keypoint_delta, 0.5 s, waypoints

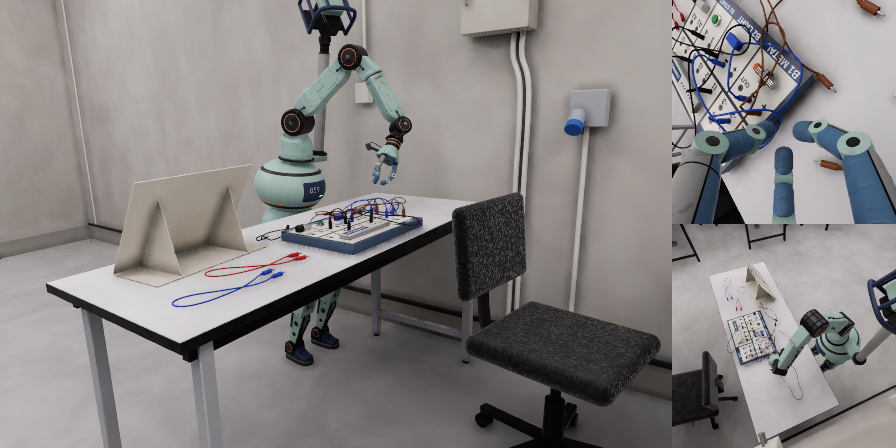R 160 277 1904, -40 78 -48, 33 61 72, 19, tips 0 -17 147, 15 9 147, -15 9 147. Base. Camera 1174, -1 23 97, 100 3 0

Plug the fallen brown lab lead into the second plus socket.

R502559602603473442577476432t500500500i501500500m500500500 B500500500
